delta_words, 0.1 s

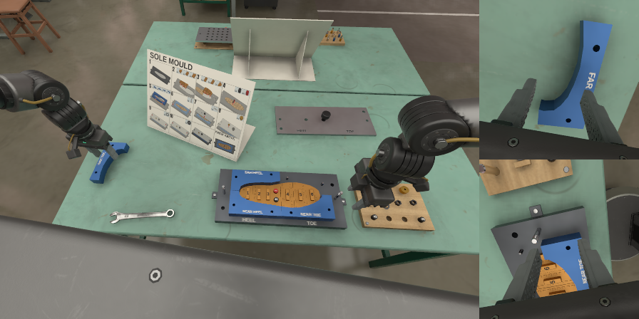R 322 569 225, 1 100 0, -5 0 -100, 45. L -472 642 414, 0 100 0, -99 0 15, 55. Base. Head 9 59. Camera 1517, 0 85 52, 100 0 0

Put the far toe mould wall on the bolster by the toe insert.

R right 0 L left 33 down 3 away 5 ccw 5 B500500500 E500500
